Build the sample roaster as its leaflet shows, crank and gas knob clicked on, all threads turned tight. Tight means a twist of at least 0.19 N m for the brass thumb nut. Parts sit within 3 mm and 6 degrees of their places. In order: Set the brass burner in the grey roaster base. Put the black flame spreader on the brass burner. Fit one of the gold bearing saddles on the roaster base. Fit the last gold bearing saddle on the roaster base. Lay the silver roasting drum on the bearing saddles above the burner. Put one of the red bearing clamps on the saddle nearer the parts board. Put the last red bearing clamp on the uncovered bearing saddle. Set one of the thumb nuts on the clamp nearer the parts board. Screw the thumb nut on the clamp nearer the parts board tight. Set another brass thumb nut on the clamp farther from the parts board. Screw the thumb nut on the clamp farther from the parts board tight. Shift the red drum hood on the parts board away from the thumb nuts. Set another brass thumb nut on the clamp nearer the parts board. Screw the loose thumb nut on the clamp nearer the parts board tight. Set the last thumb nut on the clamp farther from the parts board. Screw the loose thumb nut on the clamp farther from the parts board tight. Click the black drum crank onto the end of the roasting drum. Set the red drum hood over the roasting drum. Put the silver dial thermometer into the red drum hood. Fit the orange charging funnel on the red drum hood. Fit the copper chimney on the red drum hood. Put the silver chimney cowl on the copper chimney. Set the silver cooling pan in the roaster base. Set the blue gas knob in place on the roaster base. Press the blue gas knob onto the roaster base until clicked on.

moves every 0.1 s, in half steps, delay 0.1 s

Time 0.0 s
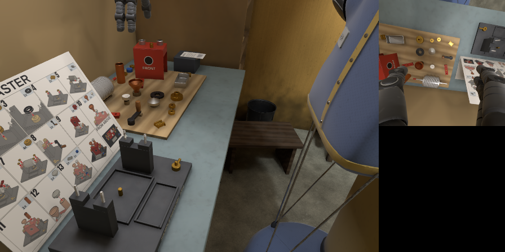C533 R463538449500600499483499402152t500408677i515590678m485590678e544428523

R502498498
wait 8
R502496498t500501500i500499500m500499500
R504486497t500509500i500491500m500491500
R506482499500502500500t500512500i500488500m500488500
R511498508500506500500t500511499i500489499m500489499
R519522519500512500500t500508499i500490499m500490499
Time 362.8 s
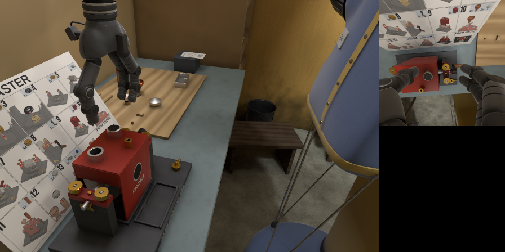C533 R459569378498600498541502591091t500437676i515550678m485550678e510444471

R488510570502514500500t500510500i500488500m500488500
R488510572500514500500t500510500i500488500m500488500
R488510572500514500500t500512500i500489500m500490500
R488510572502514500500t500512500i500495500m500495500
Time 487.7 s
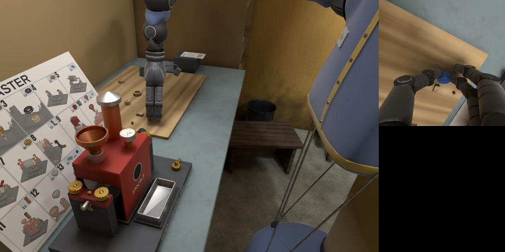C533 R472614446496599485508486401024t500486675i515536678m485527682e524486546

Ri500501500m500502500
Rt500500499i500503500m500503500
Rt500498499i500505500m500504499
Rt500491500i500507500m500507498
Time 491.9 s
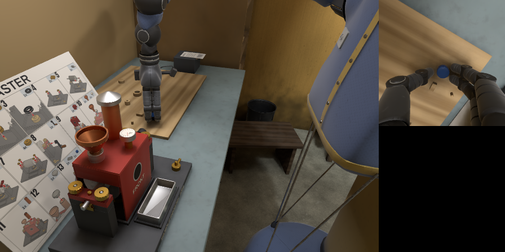C533 R471614444500600497514497401033t500472677i515527678m485527678e515481533

Rt500506500i500494500m500494500
Rt500506500i500494500m500494500
Rt500506500i500494500m500494500
Rt500501500i500500499m500498500
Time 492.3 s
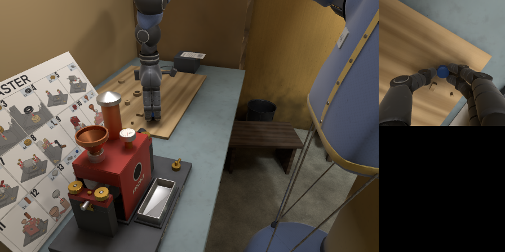C533 R471614444500600497514497401022t500477677i515522679m485521679e515481533

Rt500510496i500493497m500493497
Rt500519491i500486494m500486494
Rt500525488i500480493m500481492
hold
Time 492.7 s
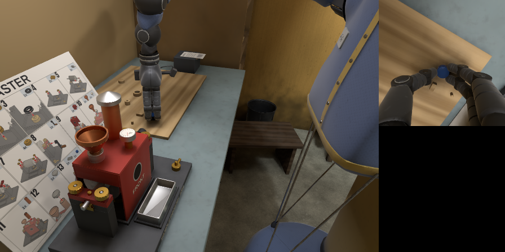C533 R471614443500600497514497401018t500479676i515521678m485519678e515481533

R502494498t500523490
R502492498i500481493
R502484498
R503478493
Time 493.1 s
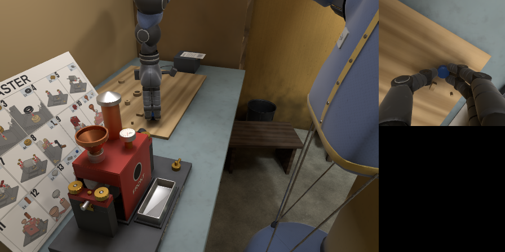C533 R471613443500600497514497401017t500480676i515520678m485519678e516481533

R509474478502496500500
R515474461502492500500
R520474444500490500500
R524476432500488500500
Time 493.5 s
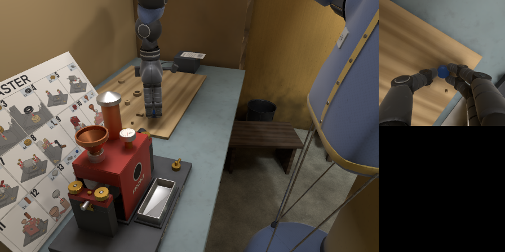C533 R472609439500600497517497401017t500480676i515520678m485519678e515478530

R528478419500484500500e474482447
R533480408500482500500e471482440
R534482404500482498500e468490434
R535484406500484498500e470492432
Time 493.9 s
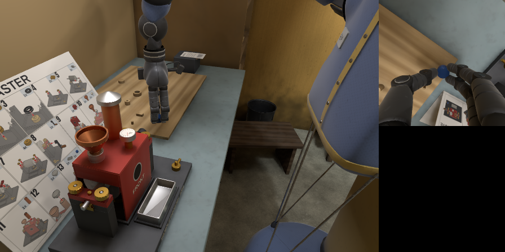C533 R479604420500600497529497404017t500480676i515520678m485519678e508473514

R534482404498482500500e473488429
R534484404498482500500
R534484404500482500500
R533488408500482500500
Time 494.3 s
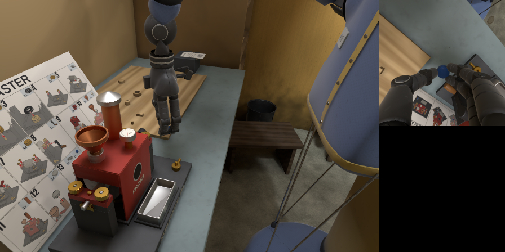C533 R486601402501600497540497409017t500480676i515520678m485519678e503471502

R530490415498484500500e482498430
R528496427498488500500e485500440
R522502442498490500500e487506451
R516508457500492498500
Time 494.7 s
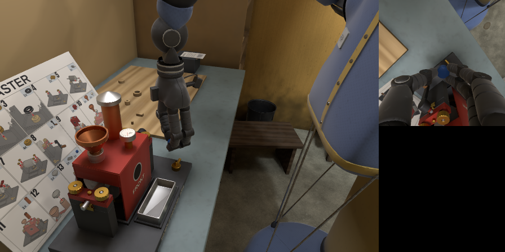C533 R493600382501600497551497414017t500480676i515520678m485519678e498470482

R509516476
R505520491498498500500
R502514498
hold
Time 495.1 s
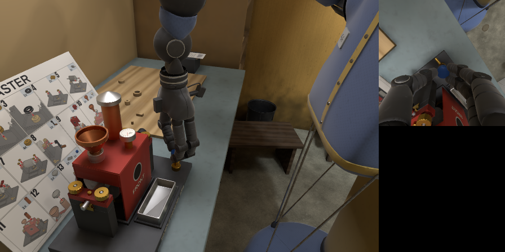C533 R494604378502600497554496416017t500480676i515520678m485519678e496473480

hold
hold
hold
R502502498500500502500
R500506498
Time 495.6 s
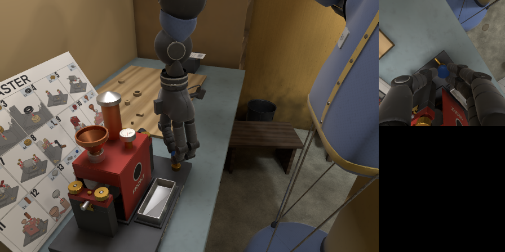C533 R494604378501600496554496416017t500480676i515520678m485519678e496473480

R499506496
R499504496
R502506498
R502508498
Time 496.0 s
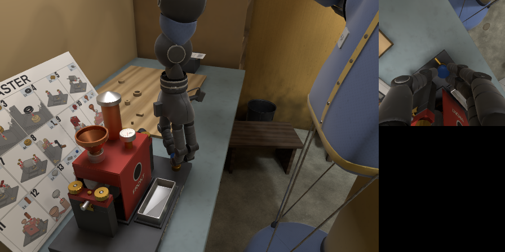C533 R494606378501600496554497416017t500480676i515520678m485519678e496474479

R502508498
R502506498
R502508498
R502508498
